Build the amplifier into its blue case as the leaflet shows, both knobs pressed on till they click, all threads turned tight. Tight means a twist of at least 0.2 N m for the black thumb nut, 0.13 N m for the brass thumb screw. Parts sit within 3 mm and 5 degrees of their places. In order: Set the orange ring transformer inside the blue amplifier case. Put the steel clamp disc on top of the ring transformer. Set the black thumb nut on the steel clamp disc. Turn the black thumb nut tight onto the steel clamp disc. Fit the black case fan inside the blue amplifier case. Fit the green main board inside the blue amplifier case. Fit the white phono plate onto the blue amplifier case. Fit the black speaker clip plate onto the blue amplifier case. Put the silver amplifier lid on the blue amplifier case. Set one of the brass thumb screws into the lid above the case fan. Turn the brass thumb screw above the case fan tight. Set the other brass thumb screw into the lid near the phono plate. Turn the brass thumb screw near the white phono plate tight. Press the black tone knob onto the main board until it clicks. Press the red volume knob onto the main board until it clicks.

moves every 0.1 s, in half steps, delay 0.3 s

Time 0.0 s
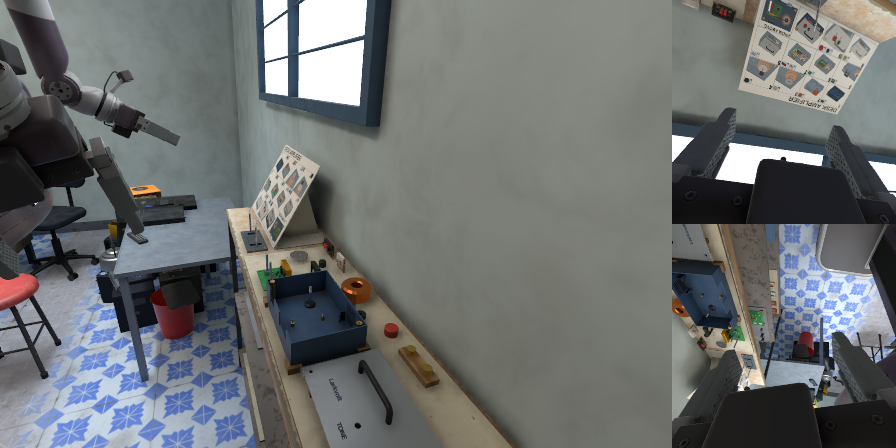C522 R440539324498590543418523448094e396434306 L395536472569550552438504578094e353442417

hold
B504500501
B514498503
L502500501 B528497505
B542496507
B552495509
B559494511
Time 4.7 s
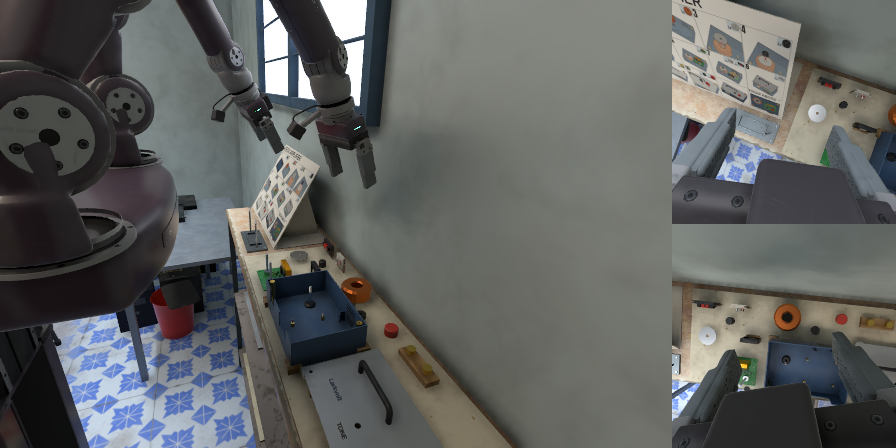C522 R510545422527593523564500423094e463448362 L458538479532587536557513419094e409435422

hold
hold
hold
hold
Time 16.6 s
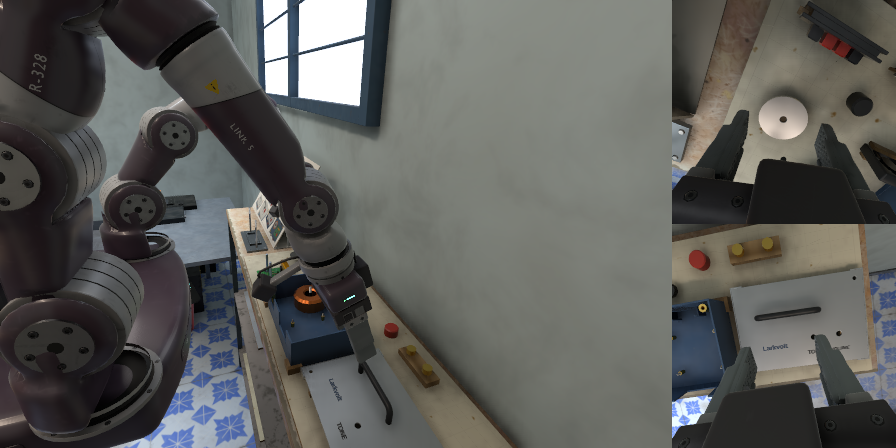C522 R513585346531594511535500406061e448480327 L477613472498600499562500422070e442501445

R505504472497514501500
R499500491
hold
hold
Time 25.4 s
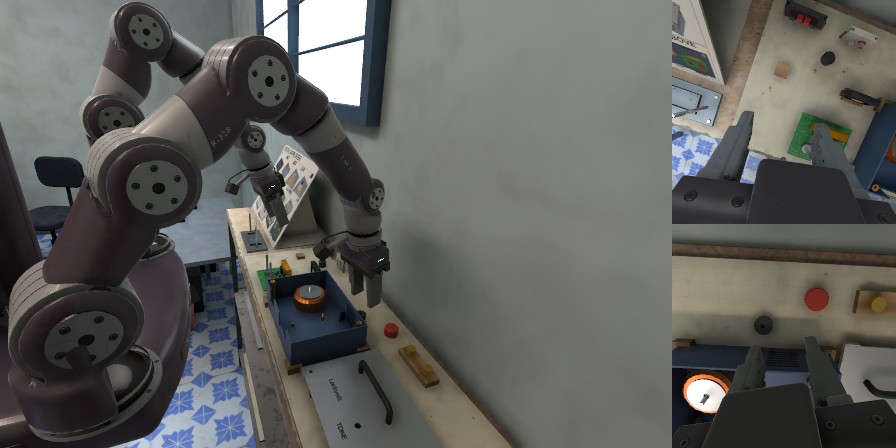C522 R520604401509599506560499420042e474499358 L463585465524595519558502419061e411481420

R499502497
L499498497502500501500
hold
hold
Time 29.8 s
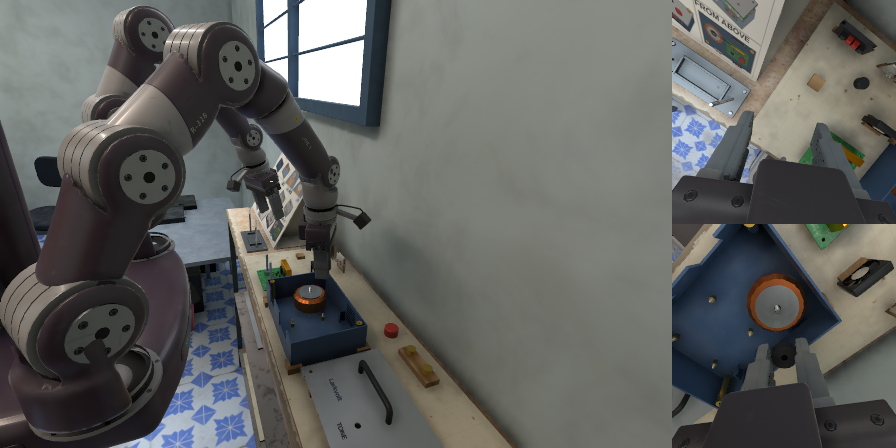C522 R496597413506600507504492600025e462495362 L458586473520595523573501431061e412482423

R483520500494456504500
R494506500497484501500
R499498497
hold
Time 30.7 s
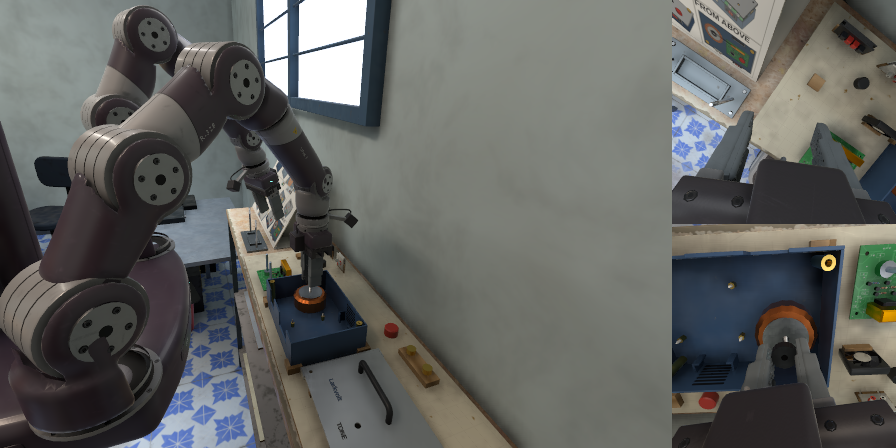C522 R490603414500600500449501586025e463499368 L458586473520595523573501431061e412482423

R499510497
R499510497
R499510497
R499510497
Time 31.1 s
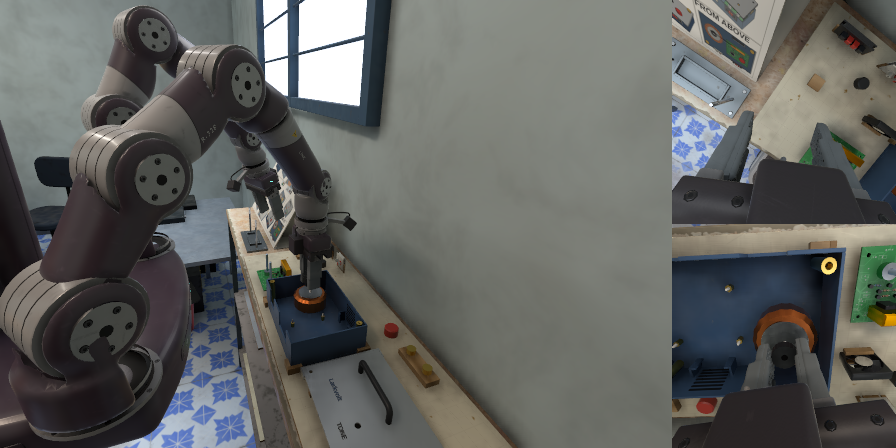C522 R490605414501600500449500586025e463500369 L458586473520595523573501431061e412482423

R499508497
R499504497
hold
hold
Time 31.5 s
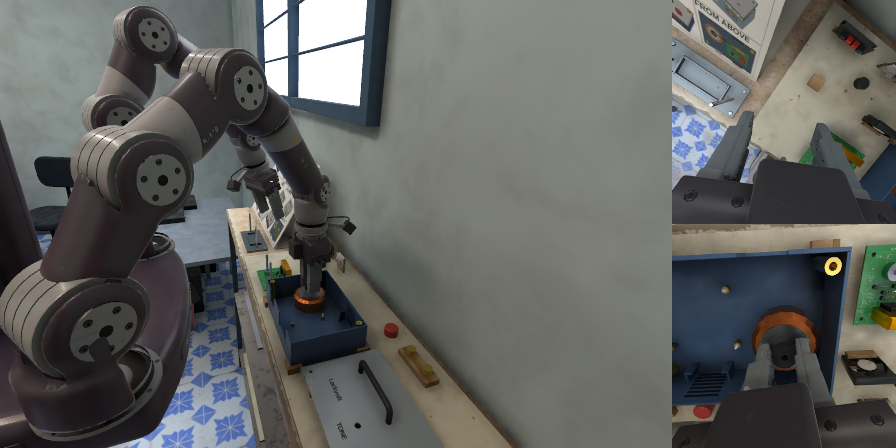C522 R490607414501600501449500586025e463501369 L458586473520595523573501431061e412482423

R499502497500546500500
R499500497500592500500
R501500498500612500500
R501500498502616501500
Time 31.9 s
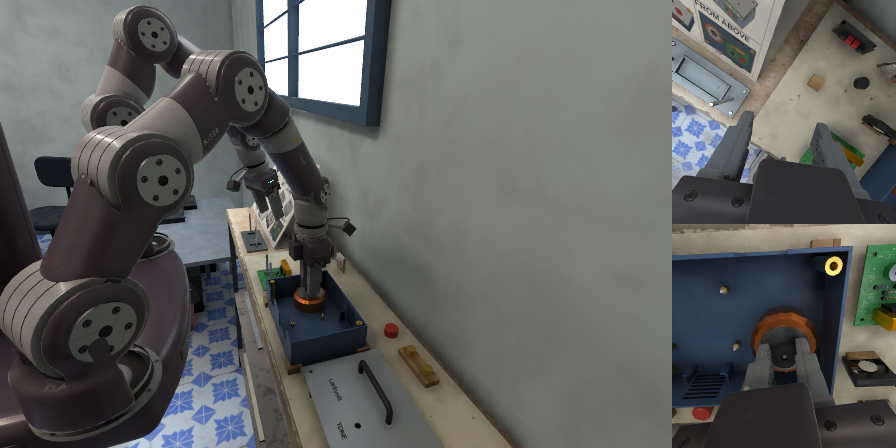C522 R490608414501600501449500586025e464501370 L458586472520595523573501431061e412481423

R501500498502616501500
R500500500502616501500
R500500500502614501500
R503500499502614501500
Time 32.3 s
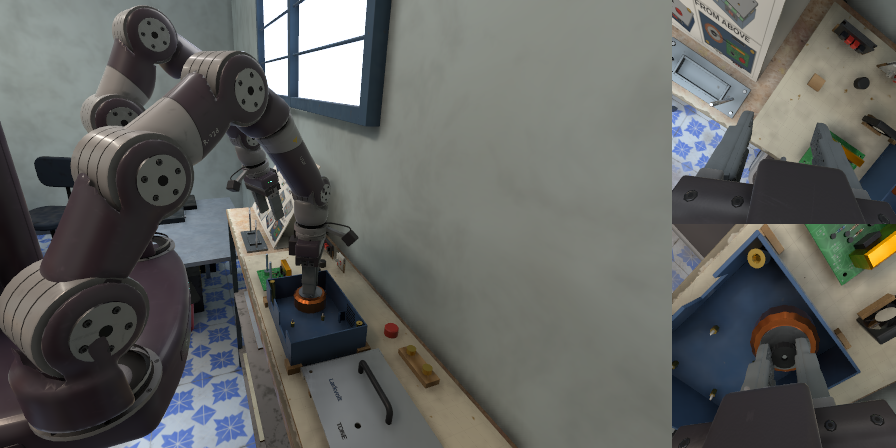C522 R490608414501600500519500598025e464501370 L458586473520595523573501431061e412482423

R503500499502616501500
R503500499502616501500
R503500499500614500500
R503500499501614498500
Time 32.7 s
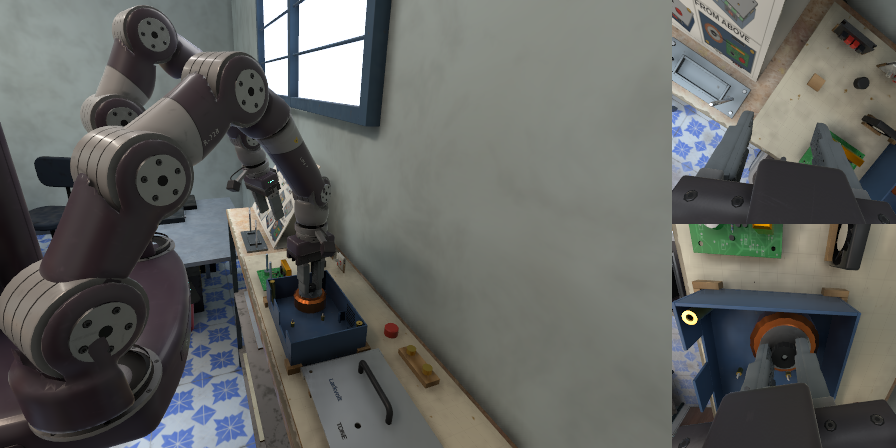C522 R490608414500600500586500552025e464502370 L458586472520595523573501431061e412482423

R503500499503616499500
R503500499503616499500
R503500499502614501500
R503500499502614501500
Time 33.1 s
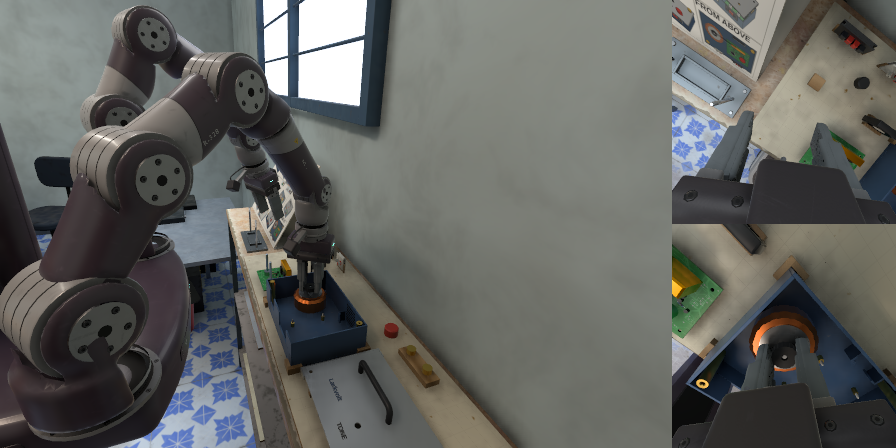C522 R490608414500600500596500471025e464502370 L458586472520595523573501431061e412482423

R503500499501614498500
R503500497501614498500e502494505 Le500502500
R503500497503614499500
R503500497503616499500
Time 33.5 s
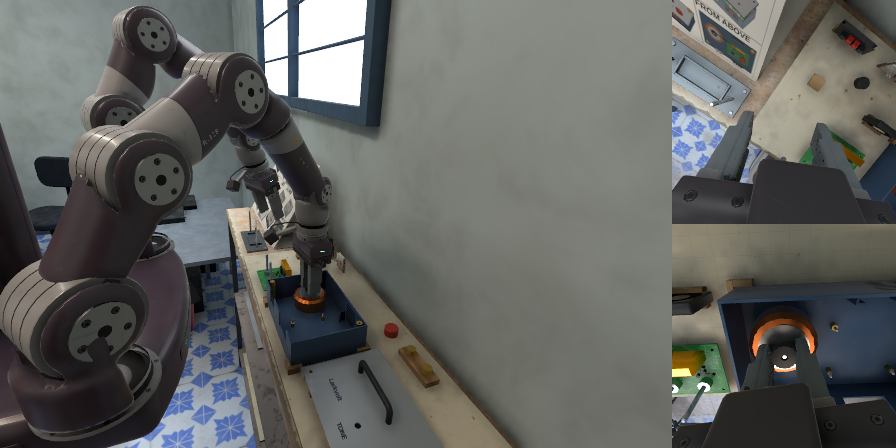C522 R490608414500600500543500410025e464502370 L458586473520595523573501431061e412482423

R503500497503616499500
R501500496503616499500
R501500496501614498500
R501500498500614500500
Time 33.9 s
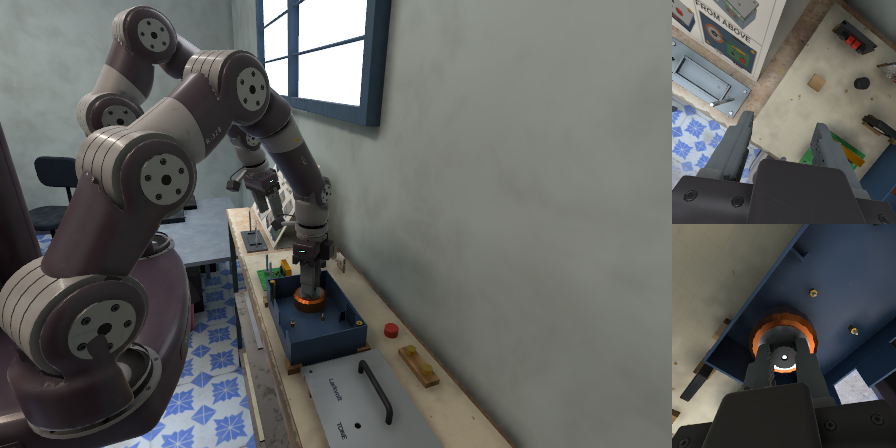C522 R490608414500600500472500404025e464501370 L458586473520595523573501431061e412482423

R501500498501614498500
R501500498501606498512
R501500498500568500500
R501500498500526500500
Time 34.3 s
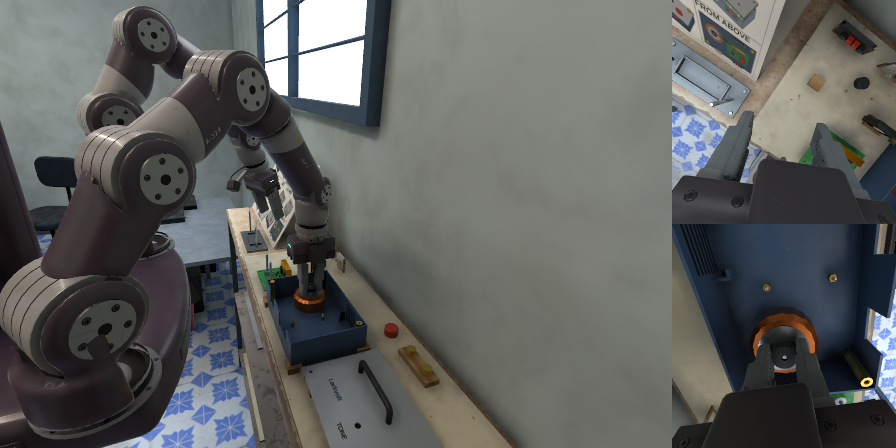C522 R490608414500600500406500466025e464501370 L458586473520595523573501431061e412482423

R499498497501504498500
R499498497501492498500
R499498497500454500500
R499498497500412500500
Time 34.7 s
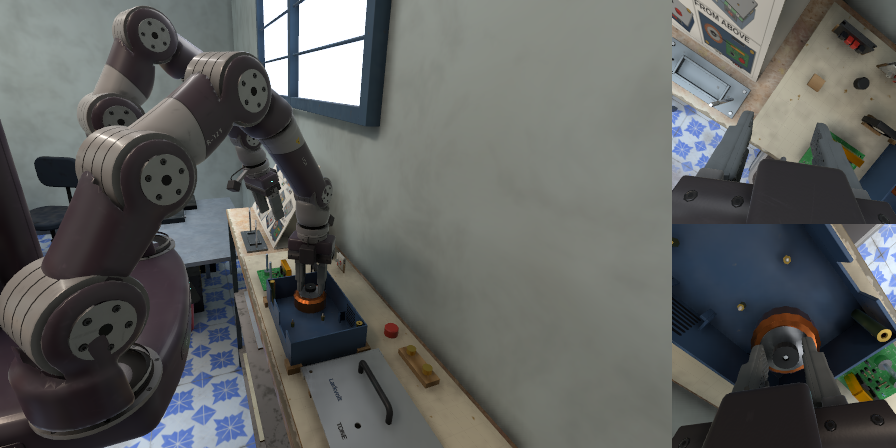C522 R490608414500600500401500517037e464501370 L458586473520595523573501431061e412482423

R499498497500390500500
R499496497500386500500
R499496497500386500500
R499498497500386500500
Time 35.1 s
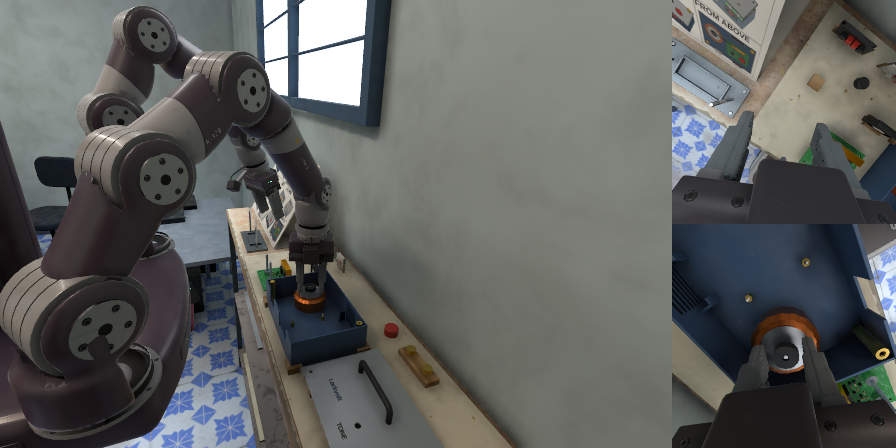C522 R490608414501600500401501485037e464501370 L458586473520595523573501431061e412482423

R499498497500386500500
R499498497500384500500
R499498497498386499500
R499498497498386499500
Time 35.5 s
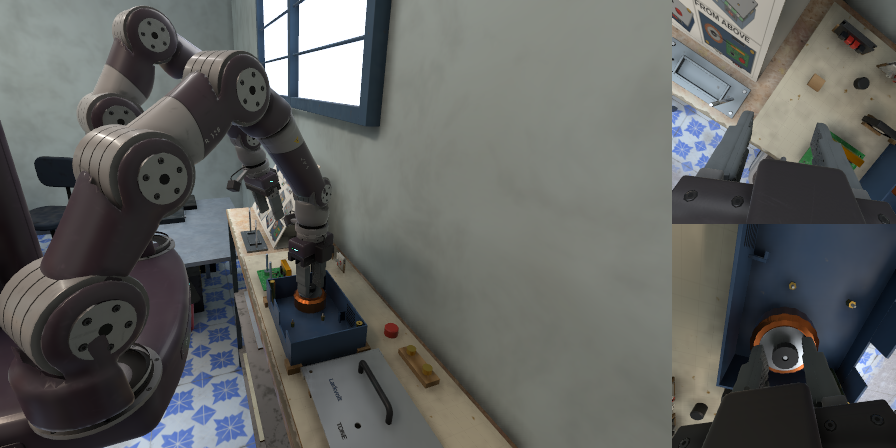C522 R490608414501600500444501417037e464501370 L458586473520595523573501431061e412482423

R499498497500386500500
R501498498500386500500
R499498497500386500500
R499498497498386499500
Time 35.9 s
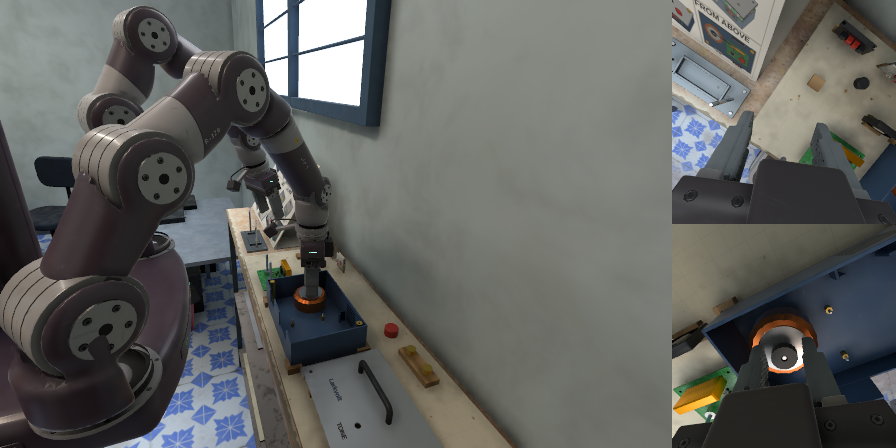C522 R490608414501600500514500401037e464501370 L458586473520595523573501431061e412482423

R499498497498386499500
R498498499500384500500
R498498499500386500500
R499498497500386500500
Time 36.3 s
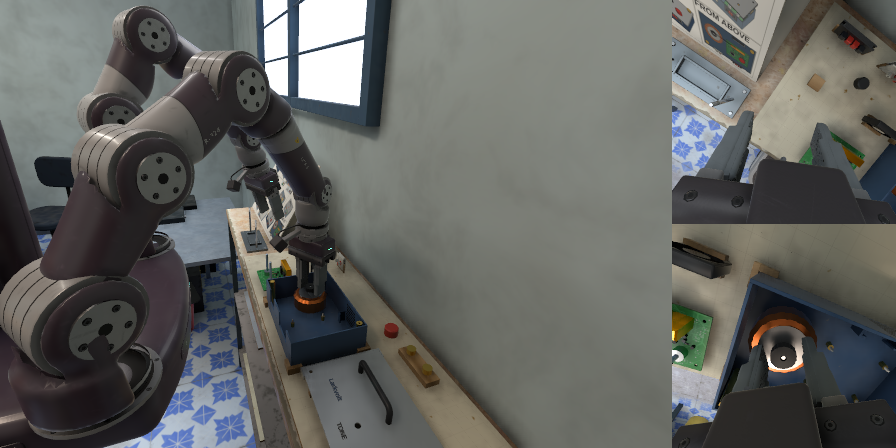C522 R490608414501600500588500453037e464501370 L458586473520595523573501431061e412482423

R499498497500386500500
R499498497500386500500
R499498497501386498500
R499498497501386498500
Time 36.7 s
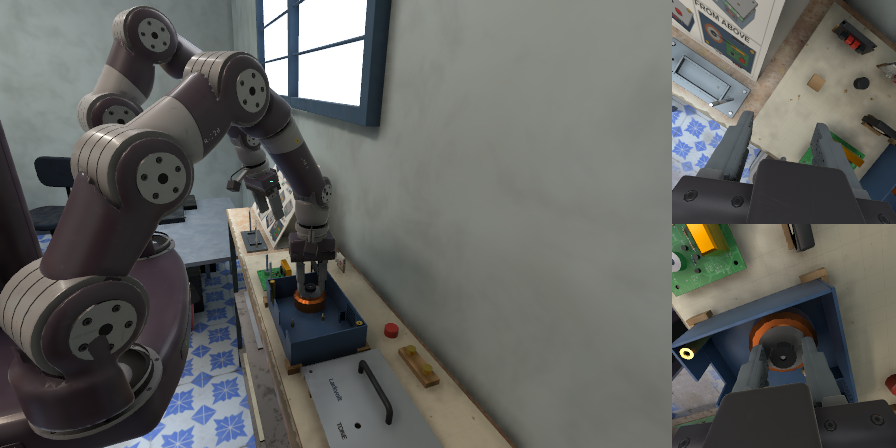C522 R490608414500600500597500524037e464501370 L458586473520595523573501431061e412482423

R499498497498384499500
R499498497498384499500
R499498497500386500500
R499498497500394500500
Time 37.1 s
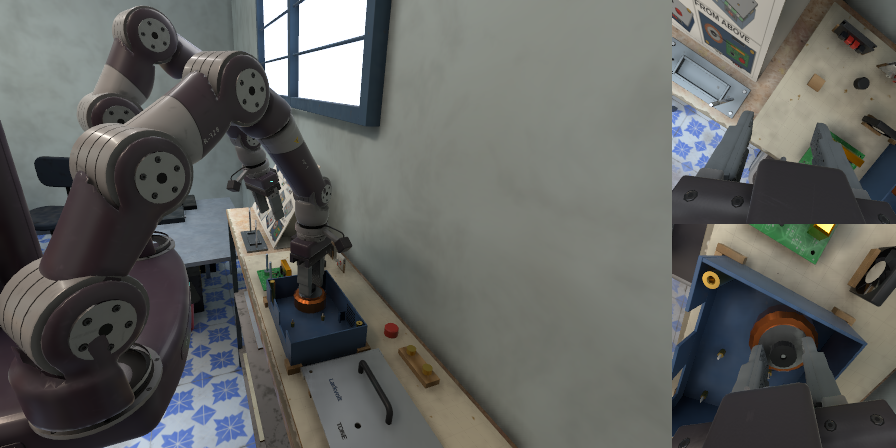C522 R490608414501600500538499592037e464501370 L458586473520595523573501431061e412482423

R499498497500432500500
R499500497500474500500
hold
R499498497500502500484
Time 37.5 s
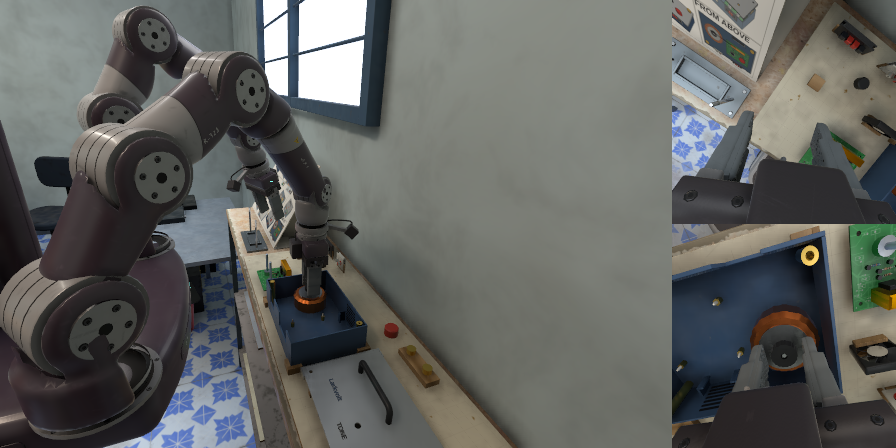C522 R490608414501600500459500591037e464502370 L458586473520595523573501431061e412482423

hold
hold
hold
hold
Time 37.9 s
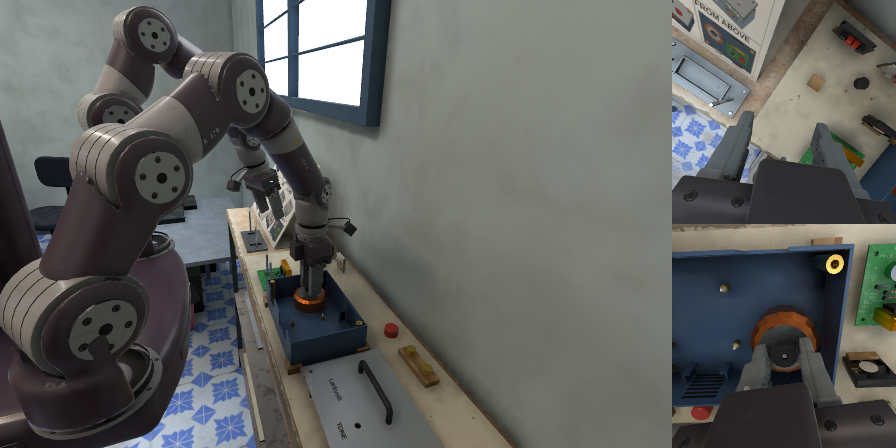C522 R490608414500600500449500586025e464502370 L458586473520595523573501431061e412482423

hold
R499498497502546501500
R499498497503592499500
R499498497501612498500
R499498497500614500500
R499498497502614501500
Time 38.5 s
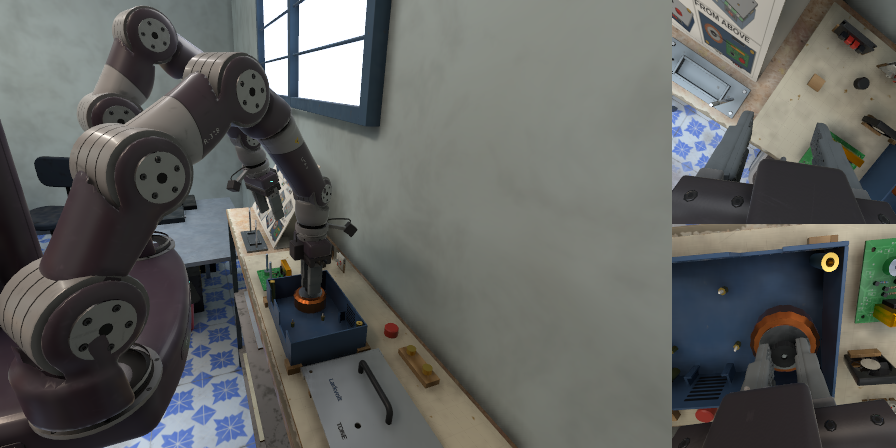C522 R490608414500600500460500592025e464502370 L458586473520595523573501431061e412482423

R498498499502614501500
R500498500502614501500
R500498500502614501500
R500498500502616501500
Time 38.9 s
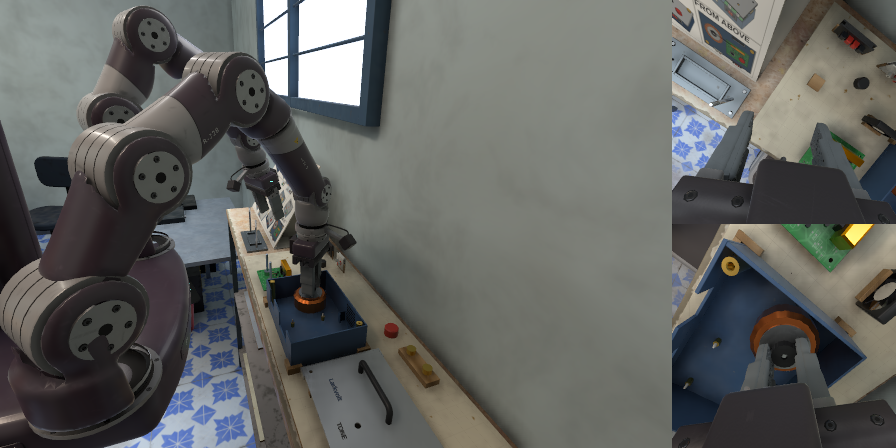C522 R490608414501600500540500592025e464502370 L458586472520595523573501431061e412482423

R500498500503614499500
R500498500503614499500
R502498501502614501500
R502498501502614501500
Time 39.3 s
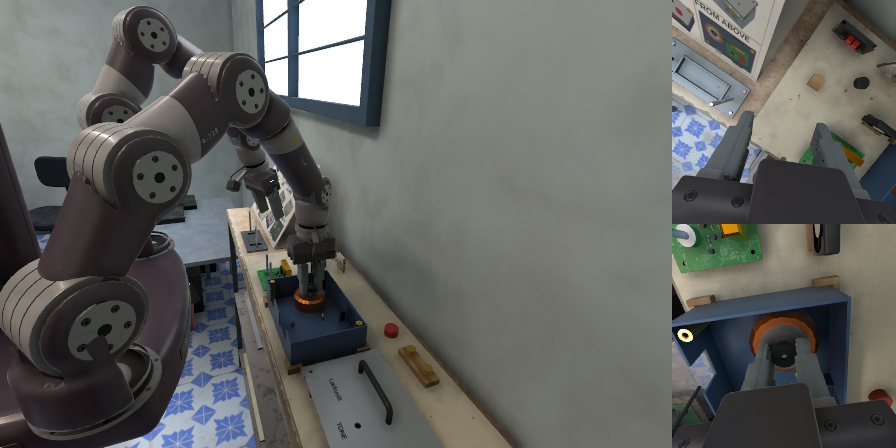C522 R490608413500600500595500532025e464502370 L458586472520595523573501431061e412482423

R502498501501614498500
R502498501501614498500
R502498501503616499500
R503498499503616499500
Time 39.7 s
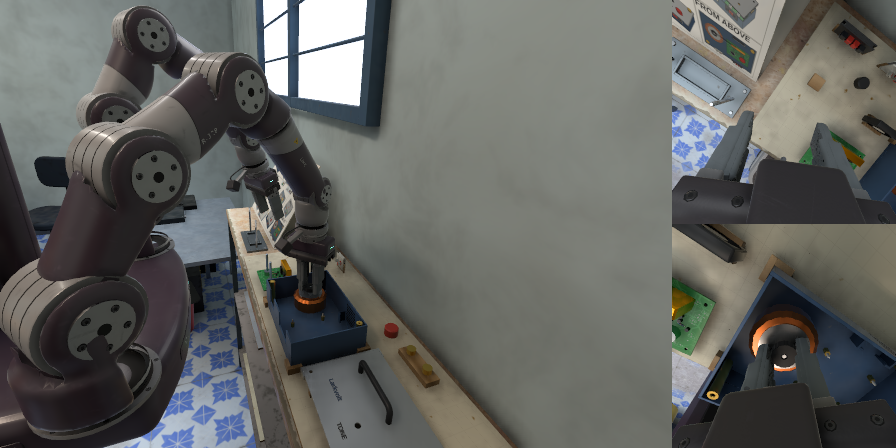C522 R490608413500600500588500452025e464502370 L458586472520595523573501431061e411482423

R503498499503614499500
R503498499503614499500
R503498499503614499500
R503498499503614499500
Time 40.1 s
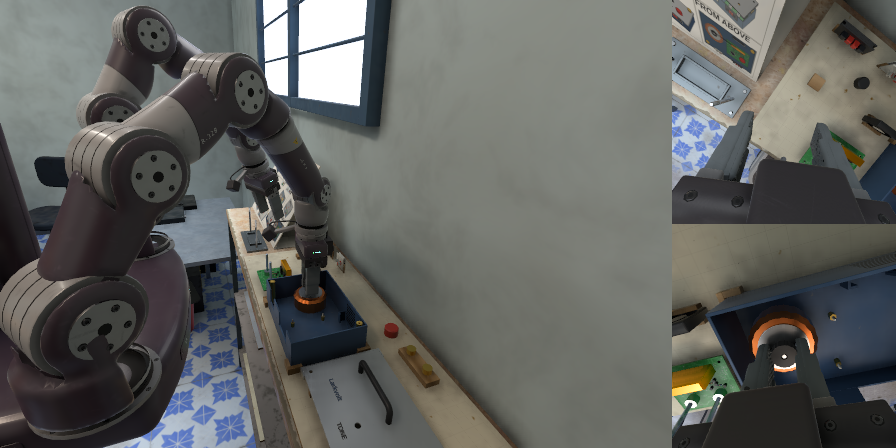C522 R490608414500600500523500403025e464502370 L458586473520595523573501431061e412482423

R503498497503614499500
R503498497503616499500
R503498497500614500500
R503498497500614500500
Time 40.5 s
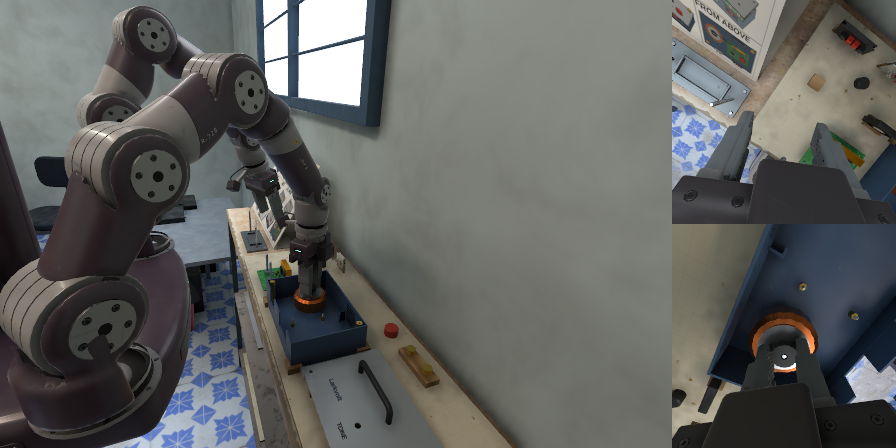C522 R490608414500600500444500417025e464502370 L458586473520595523573501431061e412482423

R501498496501606498512
R501498496501570498500
hold
hold
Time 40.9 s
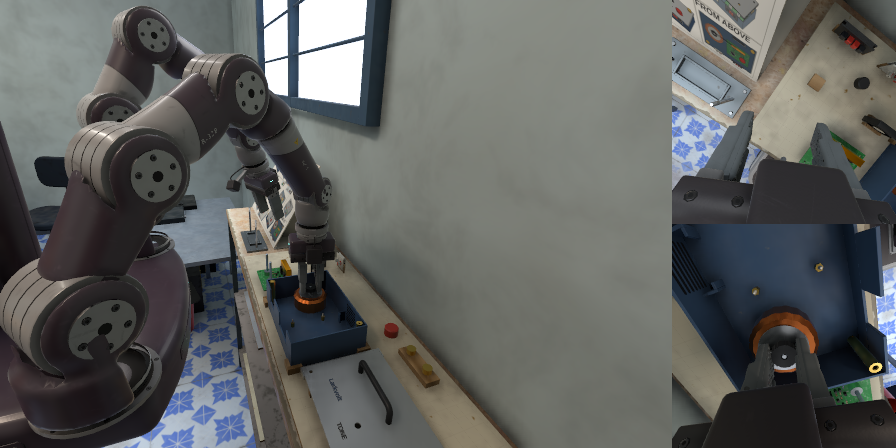C522 R490608414500600500403500476025e464502370 L458586473520595523573501431061e411482423

R498498499500492500500
R499498497500454500500
R499498497500412500500
R499498497500388500500
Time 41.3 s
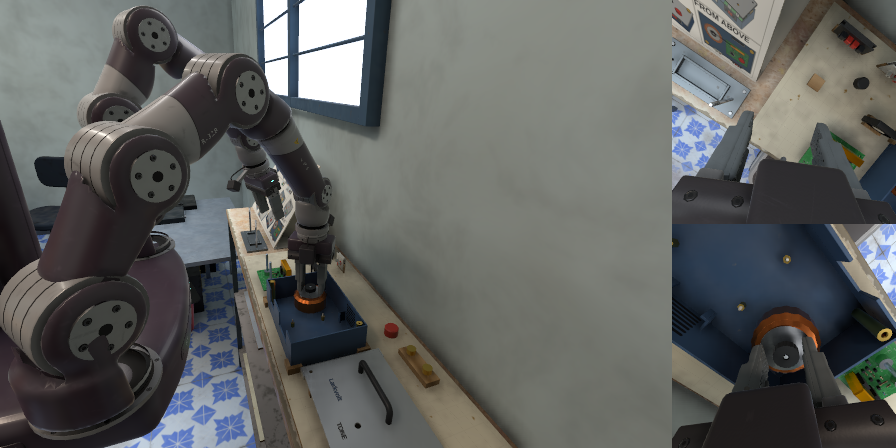C522 R490608414501600500401501517037e464502370 L458586472520595523573501431061e412482423

R499498497500386500500
R499498497500386500500
R499498497500386500500
R499498497500386500500
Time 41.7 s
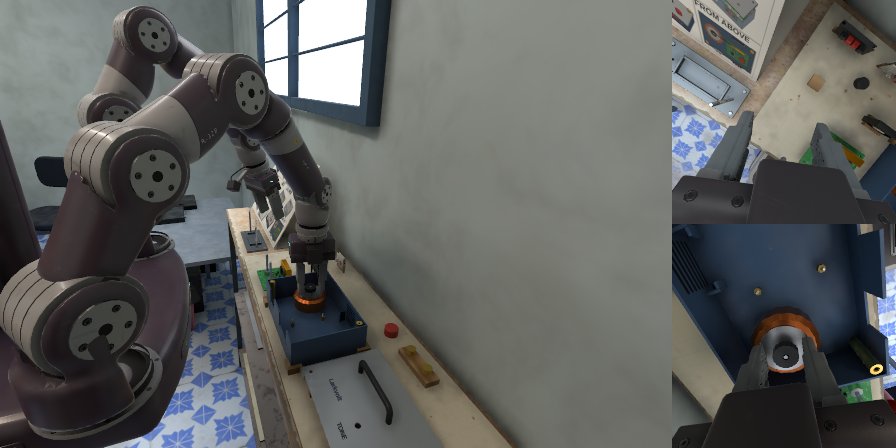C522 R490608414500600500406500465037e464502370 L458586473520595523573501431061e412482423

R499498497498386499500
R499498497498386499500
R499498497500386500500
R499498497500386500500
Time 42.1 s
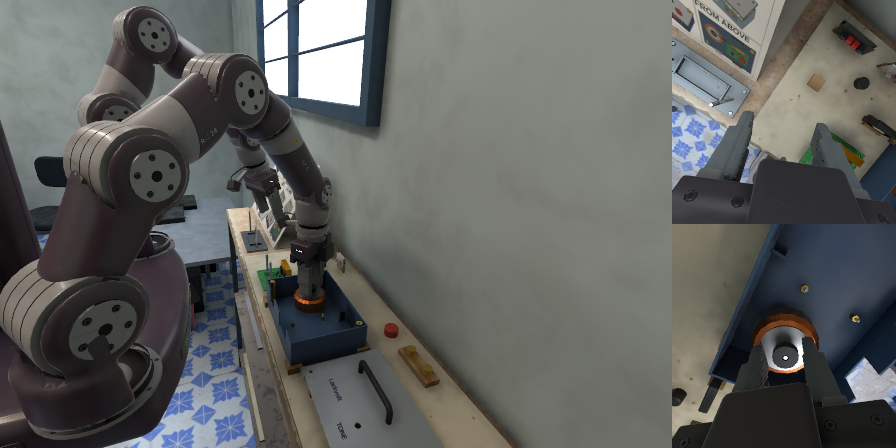C522 R490608414500600500463500407037e464502370 L458586473520595523573501431061e412482423

R499498497500384500500
R499498497500384500500
R499498497500386500500
R499498497500386500500
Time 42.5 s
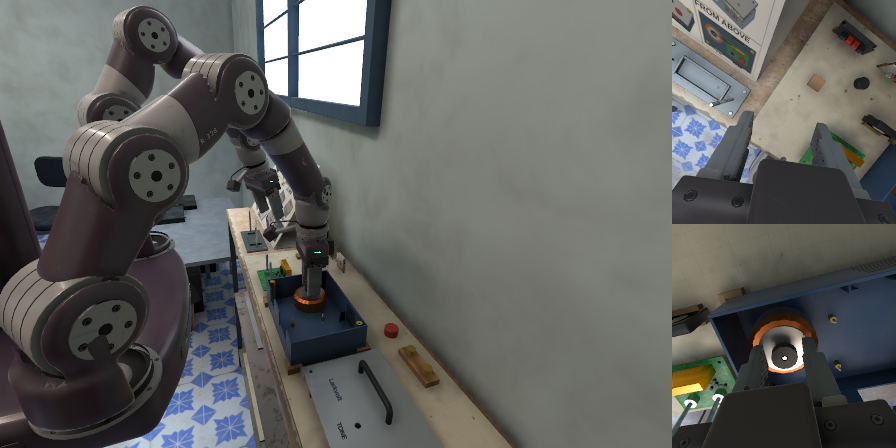C522 R490608414500600500544500410037e464502370 L458586473520595523573501431061e412482423

R499498497498386499500
R499498497499386497500
R499500497500386500500
R499498497500386500500
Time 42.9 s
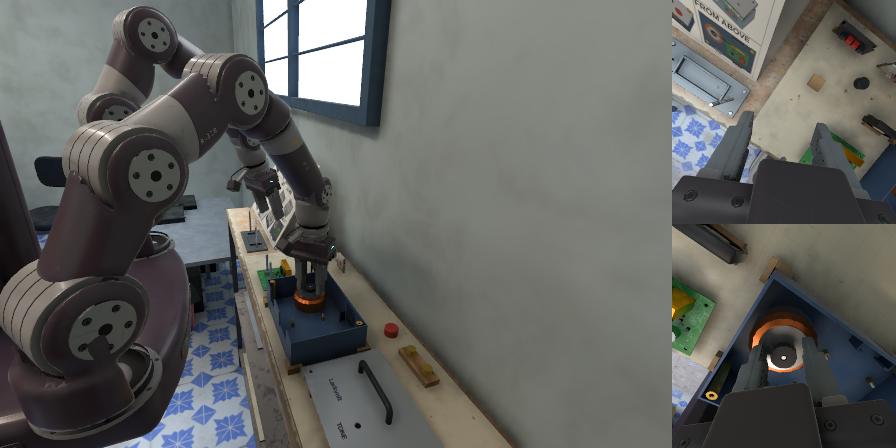C522 R490608414500600500596500473037e464502369 L458586473520595523573501431061e412482423

R501498498500386500500
R499498497500384500500
R499498497500386500500
R499498497501386498500
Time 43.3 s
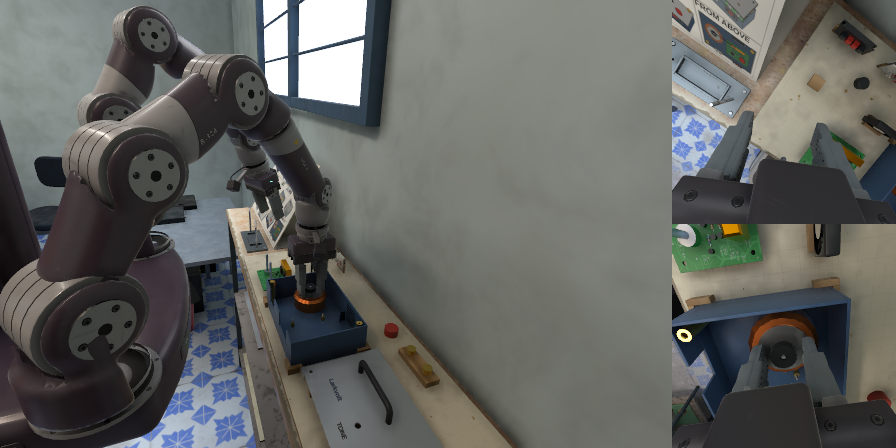C522 R490608414500600500590500543037e464502370 L458586473520595523573501431061e412482423

R499498497501386498500
R499498497500386500500
R498498499500392500500
R498498499500432500500
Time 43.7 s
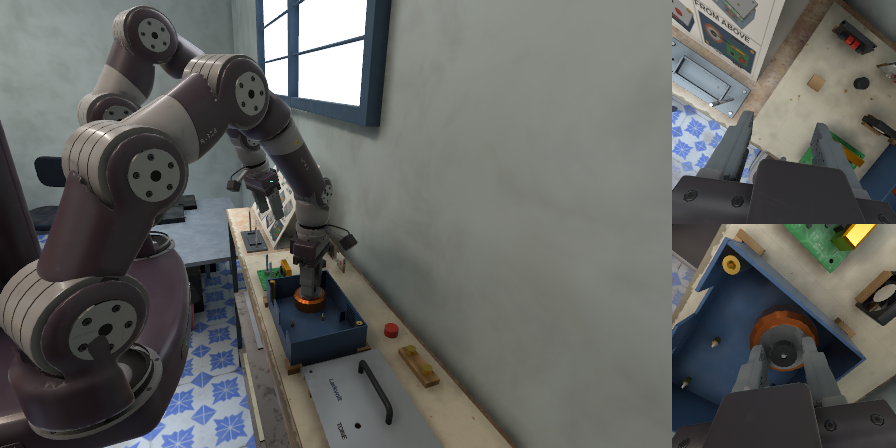C522 R490608414500600500518500598037e464502369 L458586473520595523573501431061e412482423

R499498497500474500500
hold
R499498497500500500484
R499498497
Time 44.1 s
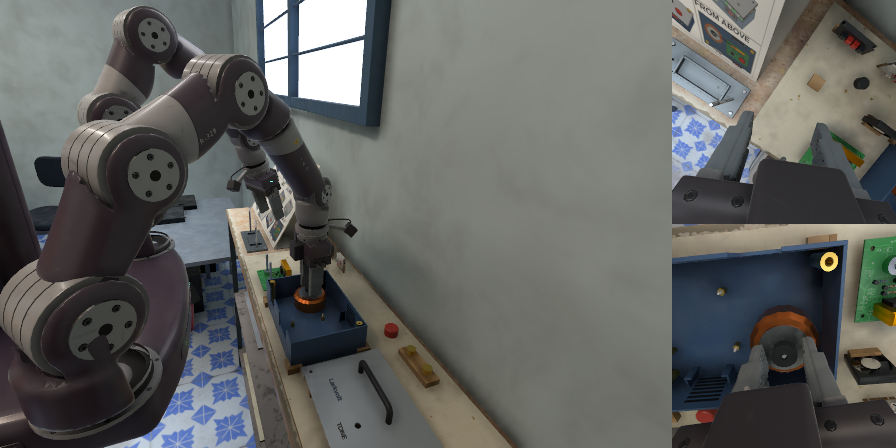C522 R490608414500600500450500587037e464502369 L458586473520595523573501431061e412482423

hold
hold
hold
hold
